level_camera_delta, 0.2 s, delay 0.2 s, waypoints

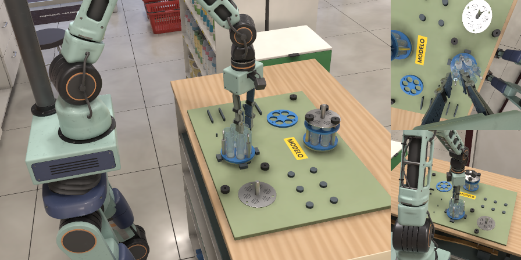R 92 719 1074, 1 100 1, -75 2 -67, 24. Base. Camera 832, -4 56 83, 100 7 0

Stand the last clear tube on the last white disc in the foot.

R500502502500500500490 B500500500
